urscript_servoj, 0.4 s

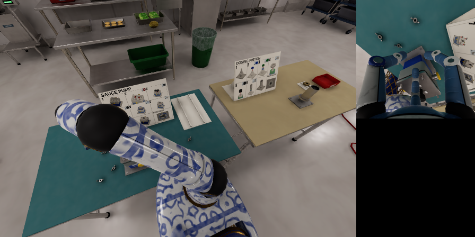R joints -62 42 -21 84 16 57 99, 419 394 183, 0 -2 -100, 48 -88 2, 43, tips 0 -30 146, 26 15 147, -26 15 147. Torso joints 595. Base. Head -20 54. Camera 8 126 809, 55 -20 -81, -34 -94 0
servoj([-1.0771, 0.7391, -0.3653, 1.4608, 0.2720, 1.0019, 1.7192])
rq_move(177)
set_thumb([0.000, -0.030, 0.146])
set_index([0.026, 0.015, 0.147])
set_middle([-0.026, 0.015, 0.147])
set_torso([0.595])
set_base([0.000, 0.000, 0.0000])
set_head([-0.3513, 0.9509])

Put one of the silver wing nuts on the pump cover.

servoj([-0.9999, 1.0636, -0.2478, 1.1264, 0.2493, 0.9786, 1.4867])
rq_move(176)
set_index([0.026, 0.015, 0.146])
